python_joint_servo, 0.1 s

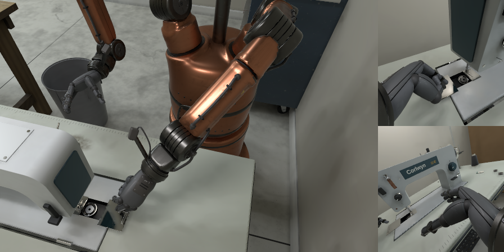R joints 30 30 -10 144 -29 -75 65, 439 -311 111, 80 50 -33, 53 -85 0, 81, tips 13 -10 103, 18 89 104, 3 90 105, -11 90 102. L joints -8 69 13 69 -28 2 42, 658 -123 53, 0 -64 -77, -100 1 0, 0, tips 18 -37 68, 15 -40 104, 5 -37 63, -8 -34 56. Torso joints 18. Camera 882 100 626, -64 -15 -75, -25 97 2
right.servo_j([0.532, 0.531, -0.171, 2.515, -0.504, -1.312, 1.139])
right.gripper.move(0.081)
right.move_thumb(0.013, -0.010, 0.103)
right.move_index(0.018, 0.089, 0.104)
right.move_middle(0.003, 0.090, 0.105)
right.move_ring(-0.011, 0.090, 0.102)
left.servo_j([-0.133, 1.209, 0.224, 1.205, -0.494, 0.042, 0.727])
left.gripper.move(0.000)
left.move_thumb(0.018, -0.037, 0.068)
left.move_index(0.015, -0.040, 0.104)
left.move_middle(0.005, -0.037, 0.063)
left.move_ring(-0.008, -0.034, 0.056)
torso.move(0.018)

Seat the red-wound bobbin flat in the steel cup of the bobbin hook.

left.servo_j([-0.110, 1.187, 0.239, 1.231, -0.500, 0.044, 0.715])
left.move_thumb(0.018, -0.038, 0.067)
left.move_index(0.015, -0.039, 0.105)
left.move_ring(-0.009, -0.034, 0.056)
